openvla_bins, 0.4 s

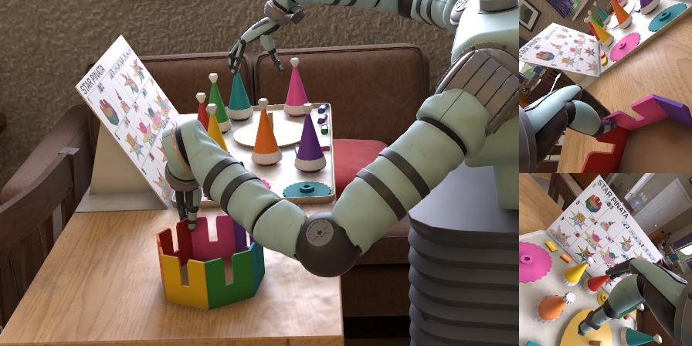R -5 -224 1872, 7 92 38, -100 4 8, 81, tips 13 -10 103, 18 89 104, 3 90 105. L -119 87 1504, 6 92 38, 33 34 -88, 0, tips 12 -32 104, 15 -42 105, 4 -41 105. Base. Camera 716, -7 -92 -38

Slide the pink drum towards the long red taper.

128 128 128 128 128 128 255 128 128 128 128 128 128 128 128 128 167 118 146 132 180 151 0 128 128 128 128 128 128 128 128 128 128 128 128
